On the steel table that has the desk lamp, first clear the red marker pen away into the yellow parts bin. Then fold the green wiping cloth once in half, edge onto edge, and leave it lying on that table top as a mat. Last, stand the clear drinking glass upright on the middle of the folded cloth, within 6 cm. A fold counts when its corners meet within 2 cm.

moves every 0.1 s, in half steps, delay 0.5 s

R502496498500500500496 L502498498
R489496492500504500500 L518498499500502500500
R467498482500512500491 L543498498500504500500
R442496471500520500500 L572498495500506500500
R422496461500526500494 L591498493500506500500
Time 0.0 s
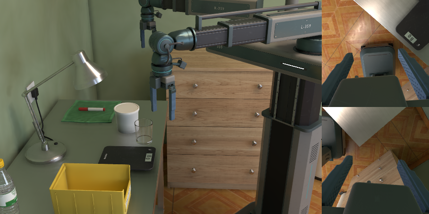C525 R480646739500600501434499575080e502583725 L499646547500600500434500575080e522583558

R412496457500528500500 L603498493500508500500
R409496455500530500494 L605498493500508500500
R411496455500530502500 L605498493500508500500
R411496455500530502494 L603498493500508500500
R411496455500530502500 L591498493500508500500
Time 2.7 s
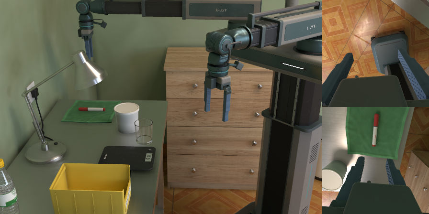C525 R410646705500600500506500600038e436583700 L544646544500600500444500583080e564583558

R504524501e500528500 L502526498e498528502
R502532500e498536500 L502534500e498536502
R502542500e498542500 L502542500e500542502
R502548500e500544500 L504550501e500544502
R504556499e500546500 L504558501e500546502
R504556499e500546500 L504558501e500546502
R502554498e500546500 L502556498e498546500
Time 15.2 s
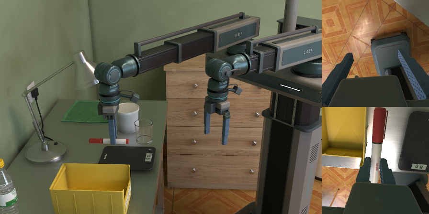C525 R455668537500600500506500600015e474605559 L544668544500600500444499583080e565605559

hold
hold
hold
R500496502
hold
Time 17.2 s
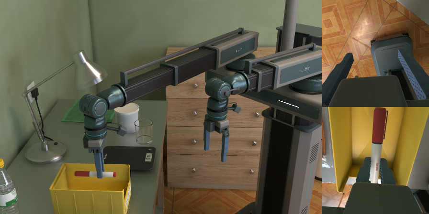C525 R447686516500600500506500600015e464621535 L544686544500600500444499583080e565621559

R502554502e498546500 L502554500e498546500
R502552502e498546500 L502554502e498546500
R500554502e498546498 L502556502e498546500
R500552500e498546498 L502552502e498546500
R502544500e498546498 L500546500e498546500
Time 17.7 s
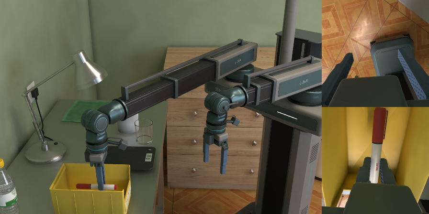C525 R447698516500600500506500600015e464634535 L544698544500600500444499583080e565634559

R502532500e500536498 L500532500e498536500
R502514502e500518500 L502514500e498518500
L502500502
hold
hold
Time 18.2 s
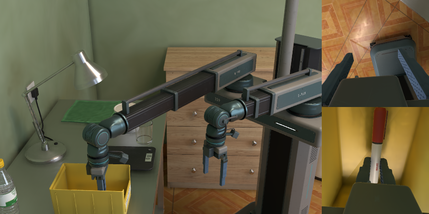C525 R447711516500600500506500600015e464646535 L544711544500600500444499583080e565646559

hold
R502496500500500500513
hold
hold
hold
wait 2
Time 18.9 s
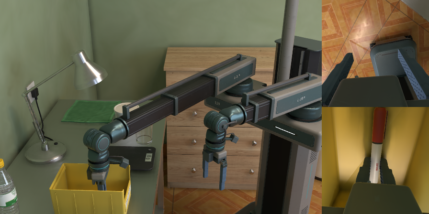C525 R447714516500600500506500600015e464651535 L544714544500600500444499583080e565651559

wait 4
R500492502 L502494500
R500482502e498486500 L502482500e498486500
R502468502e500472500 L502468502e498472502
R502452500e500462500 L502454502e498462502
R502442500e500456498 L502442502e498456500
R502436500e500454500 L502436500e498454500
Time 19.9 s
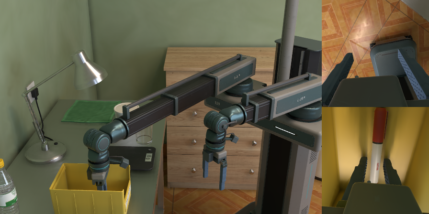C525 R447714516500600500506500600028e464651535 L544714544500600500444499583080e565651559

R502436502e500454500 L502436500e498454500
R502438502e500454500 L502440500e498454500
R500438502e498454500 L500438502e498454502
R500438502e498454500 L500438502e498454502
R502436500e500454500 L502438502e498454500
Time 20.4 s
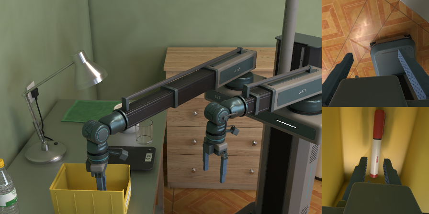C525 R447705516500600500506500600028e464643535 L544705544500600500444499583080e565643559

R502438500e500454498 L502438500e498454500
R502438500e500454500 L502438500e498454500
R502444502e500454500 L502444500e498454500
R502454502e500458500 L502456502e498458502
R502472502e500476500 L502474502e498476502
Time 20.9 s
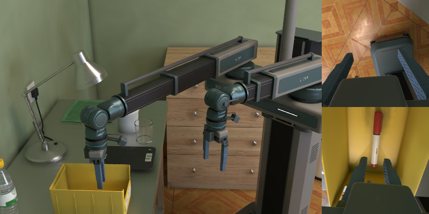C525 R447693516500600500506500600028e464631535 L544692544500600500444499583080e565631559

hold
hold
R509498526
R521496553
R532494581
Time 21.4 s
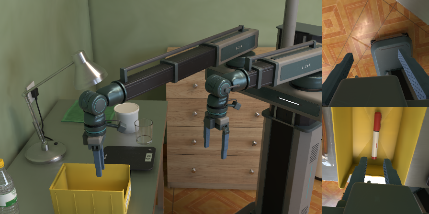C525 R447681516500600500506500600028e464619535 L544681544500600500444499583080e565619559

R537496594
R540496601
R540496603
R540496603
R540496601
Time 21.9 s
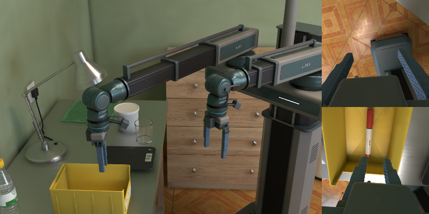C525 R449681523500600500506500600028e466618540 L544681544500600500444499583080e565618559

R540496601
R540496601500502500497
R538496603
R536496602
R532496602
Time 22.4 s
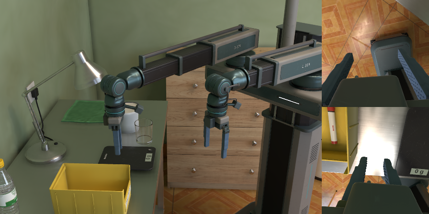C525 R459681549500600500506500600028e477618565 L544681544500600500444499583080e565618559

R528496603
R519496603
R512498602
R503498602
R494498601
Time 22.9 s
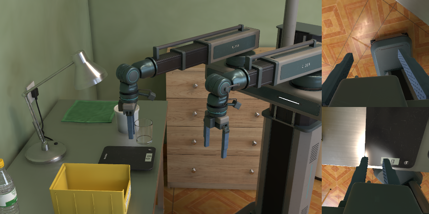C525 R469681576500600499507501600025e488618591 L544681544500600500444499583080e565618558

R482498598
R470498594
R459498590
R449498586
R440498582
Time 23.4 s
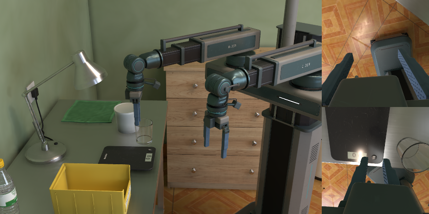C525 R472681603500600499507501600025e494618615 L544681544500600500444499583080e565618558

R433498577
R427498574500502500500
R424498571
R420498569
R417498566
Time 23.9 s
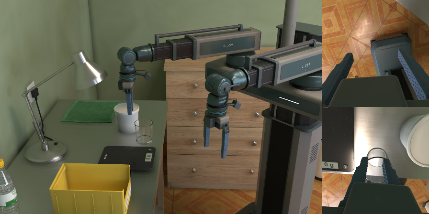C525 R461681627500600500507500600025e487618635 L544681544500600500444499583080e565618558

R417496564
R417496564502500502497
R417496564
R415496564
R415496564500502500500
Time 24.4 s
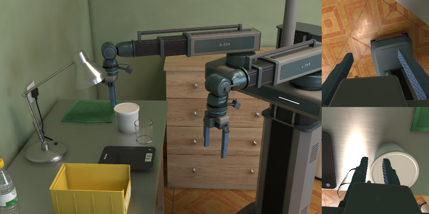C525 R441681646501600499508501600025e468618650 L544681544500600500444499583080e565618558

R419496562
R435496553
R455496536
R478496520
hold
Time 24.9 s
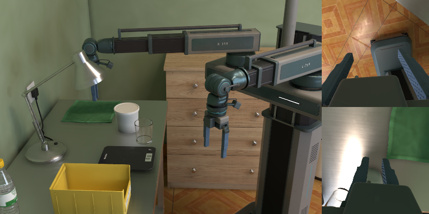C525 R418681663500600500508500600022e446618663 L544681544500600500444499583080e565618558

hold
hold
R502496498
hold
hold
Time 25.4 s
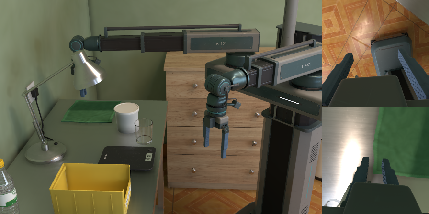C525 R404681673500600500509500600022e430618673 L544681544500600500444499583080e565618558

R504496499
hold
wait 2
R504500501 L502502500
R504510501e500514500 L502512500e498514502
R502524500e500528500 L502526500e500528502
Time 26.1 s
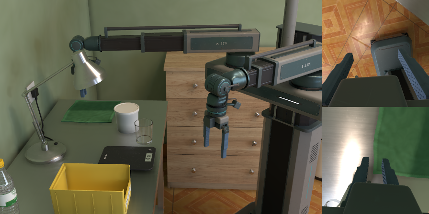C525 R404681673500600500509500600022e430618673 L544681544500600500444500583080e565618558

R502540500e500538500 L504540501e500538502
R502552500e500546500 L504552501e500546502
R504554501e502546500 L502556500e500546500
R504554501e500546500 L502556498e498546500
R502554500e500546500 L502556498e498546500
R502554500e500546500 L504554501e500546502
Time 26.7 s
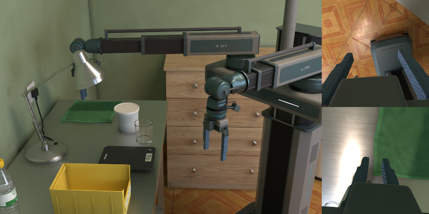C525 R404685673500600500509500600022e430621673 L544685544500600500444500583080e564621558

R502554500e500546500 L504556501e500546502
R504554501e500546500 L502556500e500546502
R502554500e500546500 L502554500e498546502
R502546500e500546500 L502546500e500546502
R502530500e500534500 L504532501e500534502
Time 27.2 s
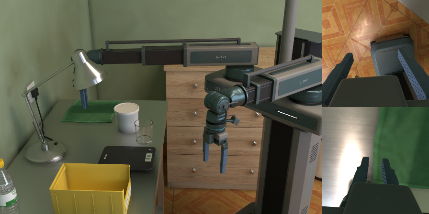C525 R404698673500600500509500600022e430633673 L544697544500600500444500583080e565633558

hold
hold
hold
hold
R502498498
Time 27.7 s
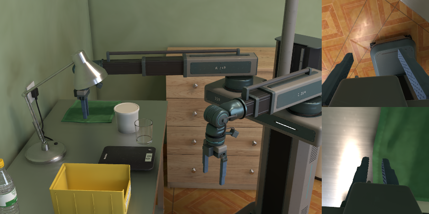C525 R404710673500600500509500600022e430646673 L544710544500600500444500583080e565646559

hold
L502500500
R502500500 L502502500
R502502500 L502502500
R504502501 L502504500
R504502501 L502504500
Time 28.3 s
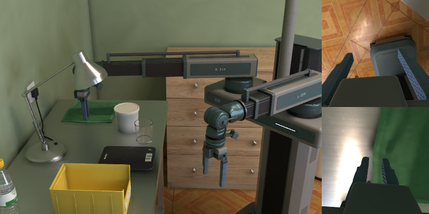C525 R404711673500600500509500600022e430648673 L544710544500600500444500583080e565648559

R502504500 L502504500
R502504500 L502506500
R502506500 L502508500
R502506500 L504508501
R502506500 L504508501
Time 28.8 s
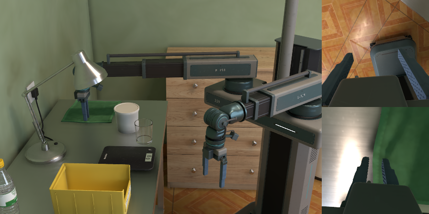C525 R405712673500600500509500600022e430649673 L544712544500600500444499583080e565649558

R504506501 L502508498
R504506501 L502508498
R502506500 L502508500
R502506500 L502506500
R502506500 L502506500
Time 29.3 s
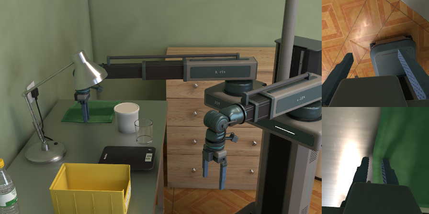C525 R404714673500600500509500600022e430651673 L544714544500600500444500583080e565651559

R502496500e500498500 L502496500e500498500
hold
hold
hold
hold
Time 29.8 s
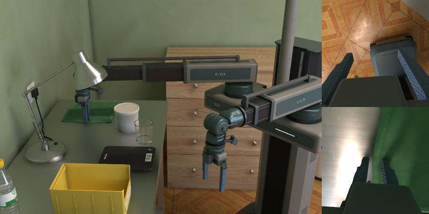C525 R405716673500600500509500600022e430653673 L544716544499600500444499583080e564653558

R502498502500500500495
R503498505500500500489
R503498507
R502498509498500500486
R502498509
R503498507500500500493
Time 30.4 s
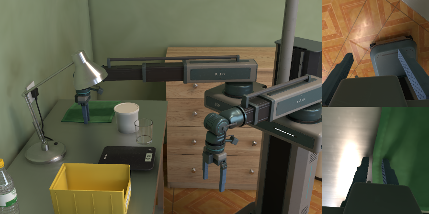C525 R405716673500600500509500600022e430653673 L544716544500600500444499583080e565653558

R503498507
R503498507500500500495
hold
hold
hold
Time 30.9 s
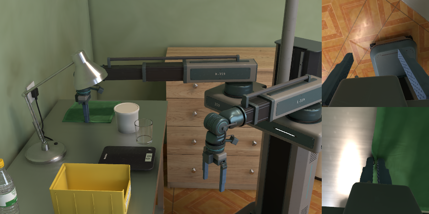C525 R405716675500600500509500600005e430653675 L544716544500600500444499583080e565653558

R502492502 L502494500
R502480502e500484502 L502482500e500484500
R502468500e500472502 L502470500e500472500
R502466500e502470500 L502466500e500470500
R502476500e502480500 L502478500e500480500
hold
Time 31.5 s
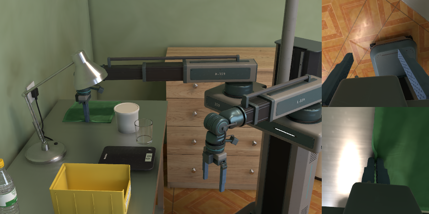C525 R405716675500600500509500600003e431653675 L544716544500600500444499583080e565653558

hold
R504498511
R504496523498500502500
R505496529
R505496529
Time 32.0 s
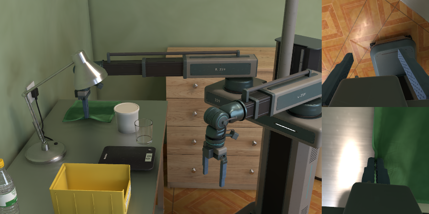C525 R405711675500600500509500600003e430648675 L544710544500600500444499583080e564648558

R505496529
R505496529
R505496527
R505496527
R505496527
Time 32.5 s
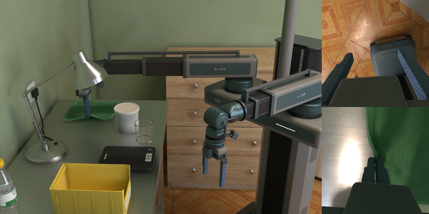C525 R405711680500600499509501600003e431648679 L544710544500600500444500583080e564648558

R505496529
R505496527
R505496527
R505496527
R505496529
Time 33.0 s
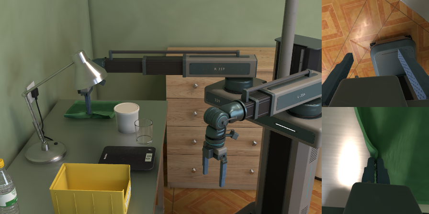C525 R406711688500600499509501600003e432648686 L544711544500600500444499583080e564648558

R506496534
R507496538
R506496544
R505496548
R508496556
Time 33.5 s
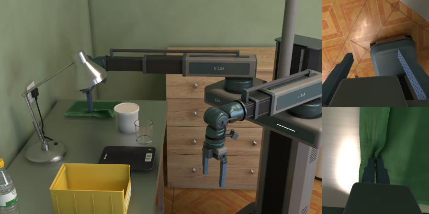C525 R406711695500600499509501600003e432648692 L544710544500600500444499583080e564648558

R509496561
R508496565
R508496565
R508496565
R509496563
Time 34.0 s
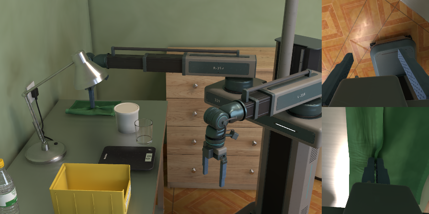C525 R407711706500600499509501600003e433648701 L544711544500600500444499583080e564648558

R507496558
R507496550
R505496538
R505496529
R504496523
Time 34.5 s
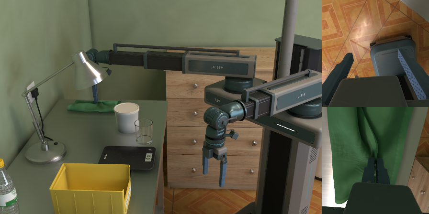C525 R409711723500600499509501600003e434648716 L544710544500600500444499583080e564648558

R505496517
R504496509
hold
R502496500
hold
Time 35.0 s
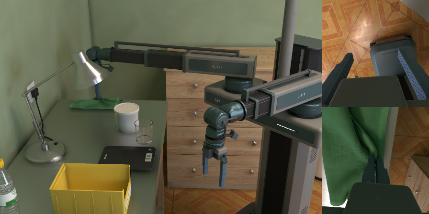C525 R410711734500600499509501600003e434648726 L544710544500600500444500583080e564648558

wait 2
R500496476
R499496453
R496496434
R497496428
R496496424
R496496424
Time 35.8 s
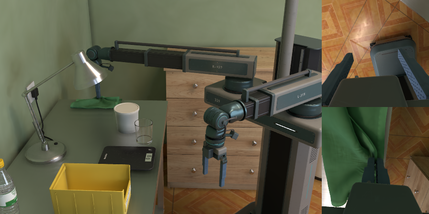C525 R410711736500600499509501600003e435648728 L544710544500600500444500583080e564648558

R496496424
R496496424
R496496424
R496496424500500500500
R496496424
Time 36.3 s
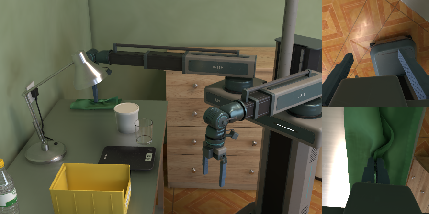C525 R409711720500600500509500600003e434648714 L544710544500600500444500583080e564648558

R496496424
R496496424
R495496426
R496496436
R497496449
